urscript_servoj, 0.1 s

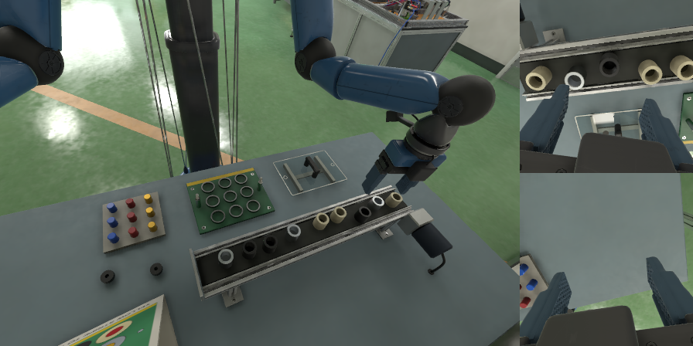R joints 32 23 84 0 -107 -33, 495 -478 210, 0 0 -100, 2 -100 0, 81. L joints 18 21 89 0 -110 -28, 536 360 221, 0 0 -100, -19 -98 0, 76. Torso joints 831. Base. Camera 754 -46 614, -59 26 -76, 26 96 12
servoj([0.5641, 0.4023, 1.4699, -0.0008, -1.8721, -0.5827]) # right
rq_move(35) # right
servoj([0.3076, 0.3739, 1.5475, 0.0003, -1.9228, -0.4969]) # left
rq_move(50) # left
set_torso([0.831])
set_base([0.000, 0.000, 0.0000])

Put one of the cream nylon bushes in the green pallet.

servoj([0.5058, 0.3071, 1.5246, -0.0010, -1.8330, -0.5419]) # right
rq_move(143) # right
servoj([0.3376, 0.3776, 1.5107, -0.0010, -1.8907, -0.6931]) # left
rq_move(132) # left
set_base([0.000, 0.000, -0.0001])
